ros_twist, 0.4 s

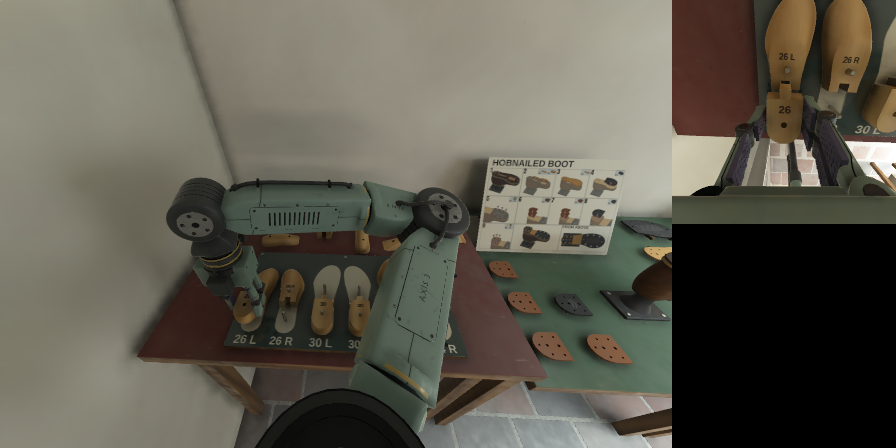R 489 203 912, 0 0 -100, 4 -100 0, 43. Base. Camera 240 4 1352, 76 3 -65, 4 -100 0

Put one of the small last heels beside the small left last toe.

twist: {linear: {x: -0.001, y: 0.000, z: -0.018}, angular: {x: 0.00, y: 0.00, z: 0.00}}
gripper: {position: 0.033}
cmd_vel: {linear: {x: 0.000, y: 0.000}, angular: {z: 0.000}}
